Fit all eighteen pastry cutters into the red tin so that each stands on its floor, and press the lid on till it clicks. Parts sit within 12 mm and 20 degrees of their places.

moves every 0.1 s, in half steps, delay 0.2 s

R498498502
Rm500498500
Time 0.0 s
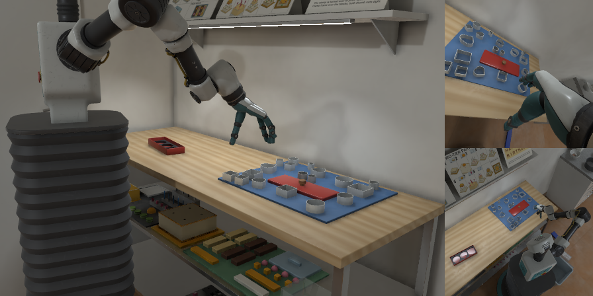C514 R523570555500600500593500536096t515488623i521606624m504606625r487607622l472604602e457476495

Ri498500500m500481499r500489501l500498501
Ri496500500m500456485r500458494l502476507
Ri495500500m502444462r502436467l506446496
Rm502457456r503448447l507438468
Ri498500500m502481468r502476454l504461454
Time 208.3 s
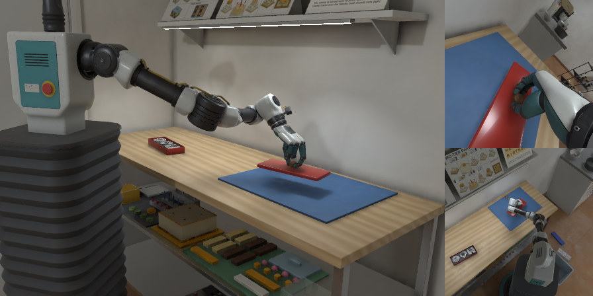C514 R561602608501600499580499440018t516530624i523562625m505564625r490543556l478542551e489548559

R397498614502430502500
R397498616502430502500
R399496615500432500500
R399496617502432500500
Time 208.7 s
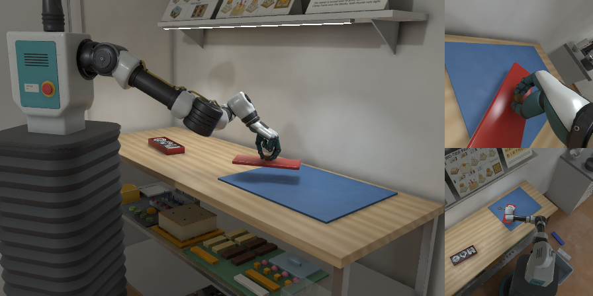C514 R540602631500600500599500485018t516530624i523562625m505564625r490543556l478542551e484557559

R399498617502432500500
R399498615500432500500
R397498614500432500500
R400496613502432500500t500518494i499491497
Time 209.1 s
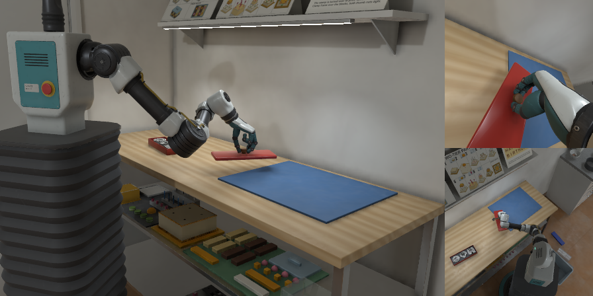C514 R519602655500600499594501534018t516530624i523562625m505564625r490543556l478542551e469577573

R400496613502430500500
R400496613500430500500
R398496610500432500500
R398496612502432500500
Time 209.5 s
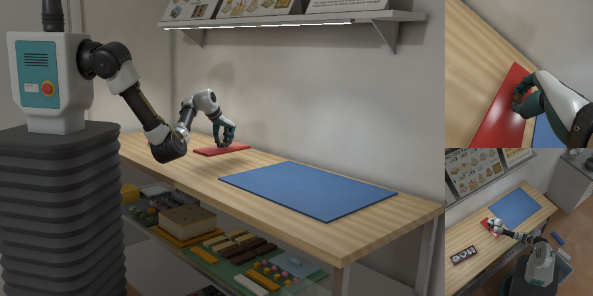C514 R495602681500600499562501578018t515530624i524562625m505564625r490543556l478542551e453585593

R400496611502432500500
R400496611502430500500
R400496611502432498500
R400496611502432498500
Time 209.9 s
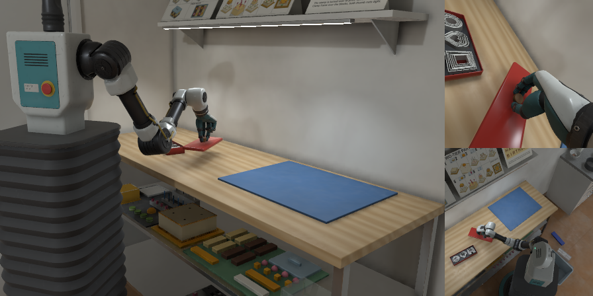C514 R477602702500600499523501597018t515530624i524562625m505564625r490543556l478542551e440583613

R400496609500432500500
R403496605500434500500
R418496589502444500500
R436496568502456500500
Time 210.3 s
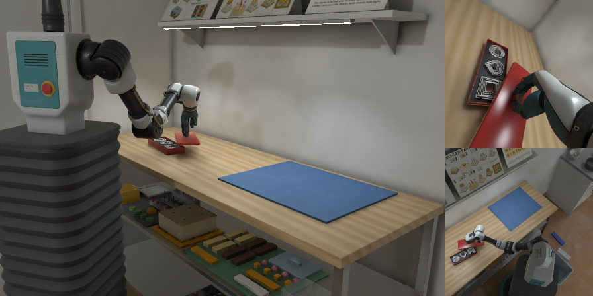C514 R457602725500600499475501597018t515530624i524562625m505564625r490543556l478542551e432571633

R463496538502474500500
hold
R498496498
hold
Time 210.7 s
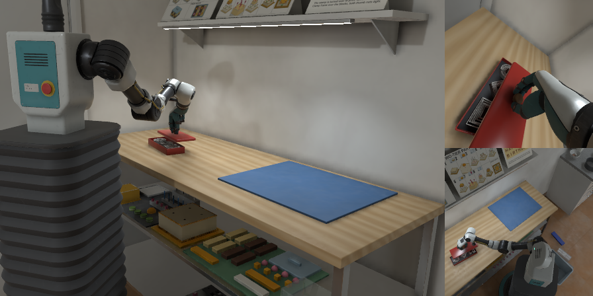C514 R447602735500600500455500589018t515530624i524562625m505564625r490543556l478542551e430560642

R498496498
hold
hold
R500498500
hold
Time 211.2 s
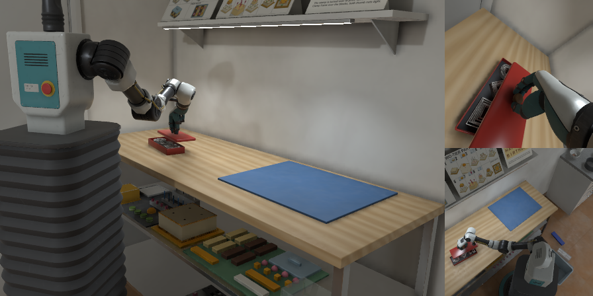C514 R448602735500600500455500589018t515530624i524562625m505564625r490543556l478542551e430560642

hold
R498496498
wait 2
R476504500499498504500
R455514502499498506500
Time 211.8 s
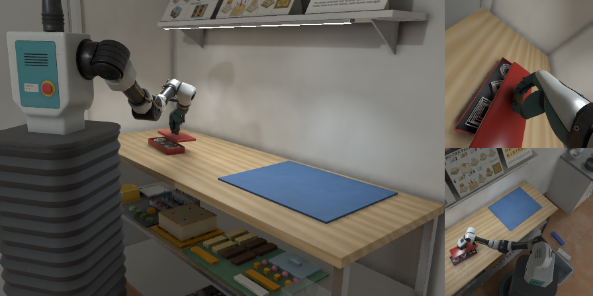C514 R448603735500600500455500589018t515530624i524562625m505564625r490543556l478542551e430560642

R442518504499498508500
R447516503499496508500
R465510500
R486506500
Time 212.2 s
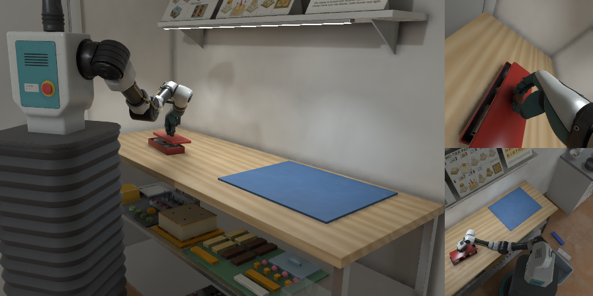C514 R439606736495600500454498589018t515530624i524562625m505564625r490543556l478542551e426561642

R496504499
R498508498
R498508498
R496508497
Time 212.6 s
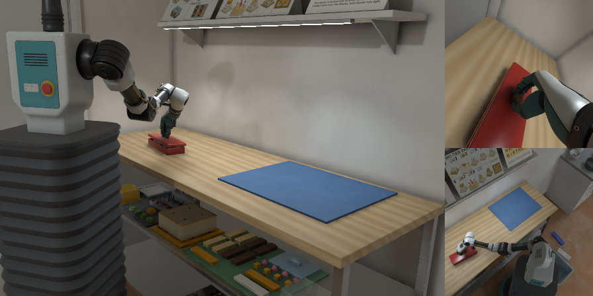C514 R437608736494600499453498588018t515530624i524562625m505564625r490543556l478542551e426561642

R492502501
R488498500
R486498502
R487500502
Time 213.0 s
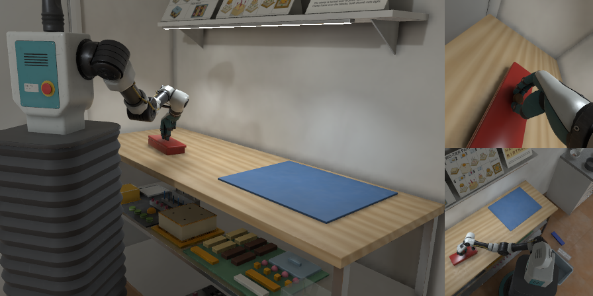C514 R436610736494600499453498588018t515530624i524562625m505564625r490543556l478542551e425561642

R490498500502500498500
R490498500503502494500
R490500498501502492500
R492500499501500492500
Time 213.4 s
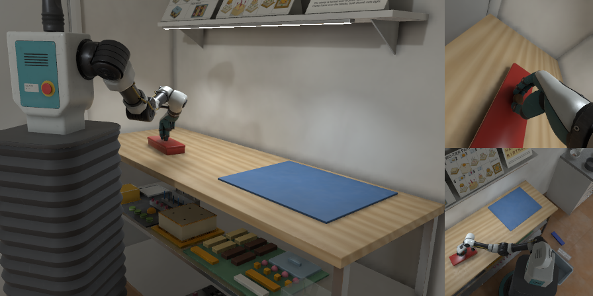C514 R435611736495600500453498588017t515530624i524561625m505563625r490543556l478542551e423562642

hold
R494500499500498498500
R494498499
hold
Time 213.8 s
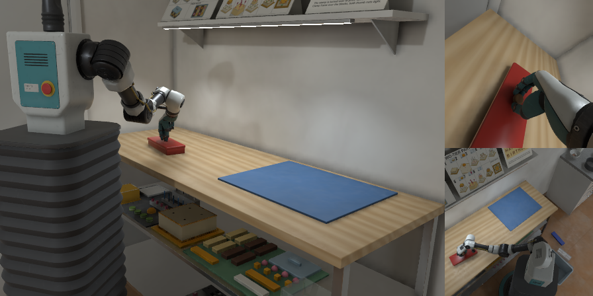C514 R435611736500600500453499588017t514529624i524560624m505563625r490543556l478542551e422562642

Ri499494498
R494500499
R496506499
R496510497
R496516497
R496522497
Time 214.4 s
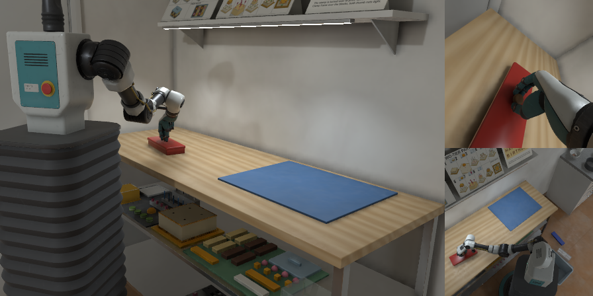C514 R435612737500600501453499588017t514529624i524560624m505563625r490543556l478542551e422562642

R496524497
R494526497
hold
hold
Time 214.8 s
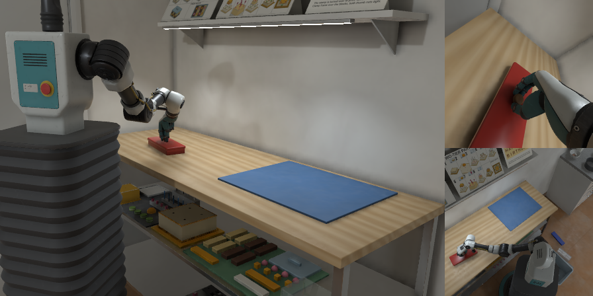C514 R435612737500600501453499588017t514529624i524560624m505563625r490543556l478542551e423562642

R494512499
R496500497t502515496m500494498
R496498499t501505499i500498499m500498499
Rt500499500i500501500m500501500
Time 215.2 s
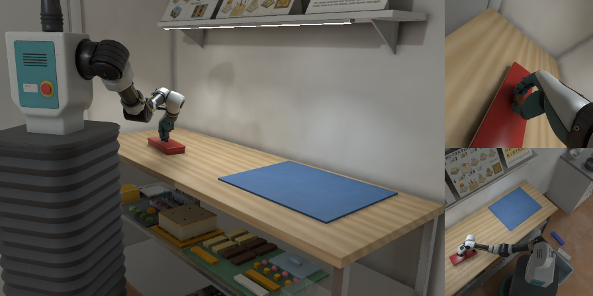C514 R435612737500600500453500588017t514529624i524560624m505563625r490543556l478542551e422562642

Rt500497500i500504500m500503500
Rt500496499i500505500m500505500
R496498497t500497500
hold
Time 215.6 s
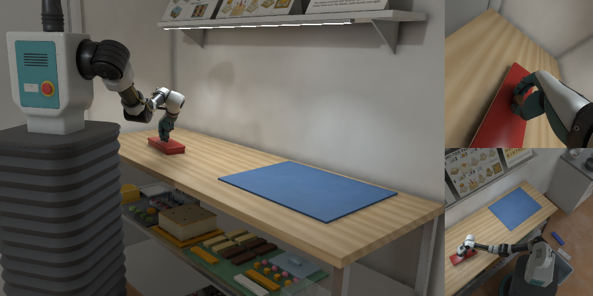C514 R435612737500600500453500588024t514526624i524563624m505565625r490543556l478542551e422562642

hold
R498494498
R498474498t500498500
R498448498t501500500i500502500m500501500r500499501l500499501
R497422495i500503501r500499502
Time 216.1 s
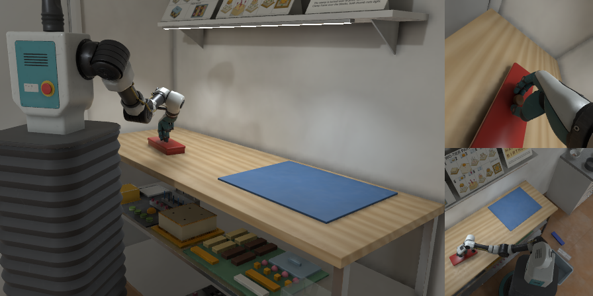C514 R435612737500600500453500588028t514524624i524565624m505568625r490543556l478542551e422562642

R497410491i500504501m501501500r500498506l501498505
R500420486r500499504l501499504
R502438478498500500500m501501501r500497505
R501454470r500498504l501499503
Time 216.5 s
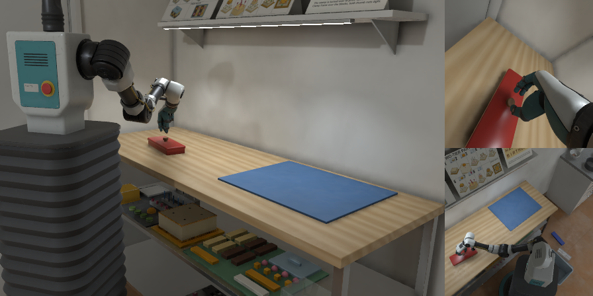C514 R435596736500600501453499588030t515524624i524568625m506569625r490541559l478540554e422562642

R502460462
R503468456l500499503
R505472456r500501501
R505478460r500501501
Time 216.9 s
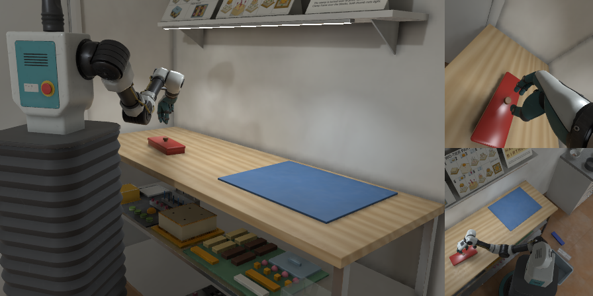C514 R436587729500600500453500588031t515524624i524569625m506570626r490539564l479539557e421565639

R503484470r500501501l500501501
R499490482r500501501
hold
hold
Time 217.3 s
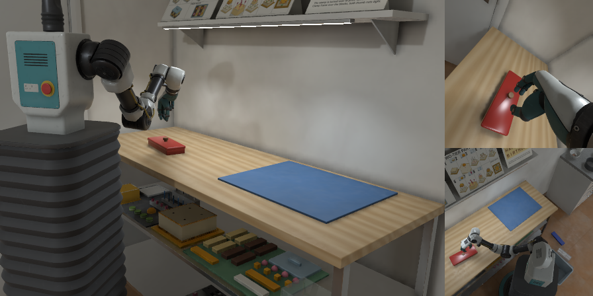C514 R437584722500600500453500588031t515524624i524569625m506570626r490540565l478539559e422569637

hold
hold
hold
hold
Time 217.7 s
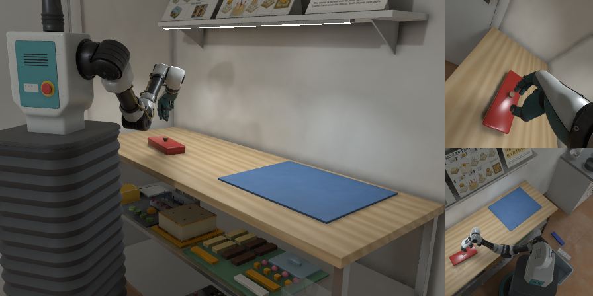C514 R437584722500600500453500588031t515524624i524569625m506570626r490540566l478539559e422569637

hold
hold
hold
hold
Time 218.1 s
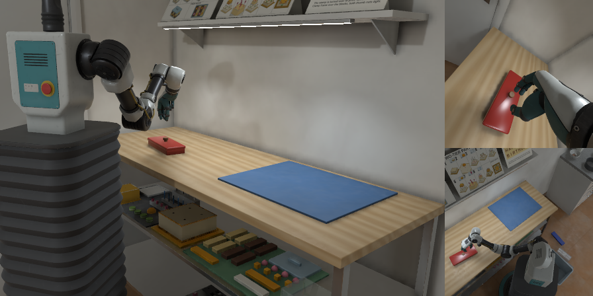C514 R437584722500600500453500588031t515524624i524569625m506570626r490540566l478539559e422569637

hold
hold
hold
hold
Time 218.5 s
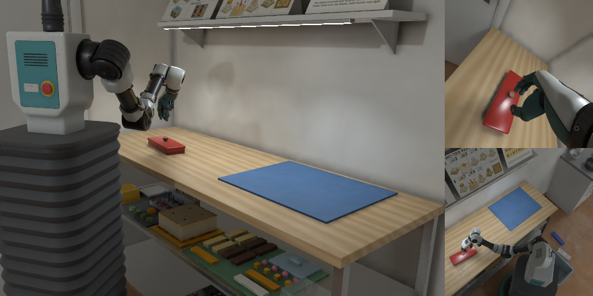C514 R437584722500600500453500588031t515524624i524569625m506570626r490540566l478539559e422569637

done
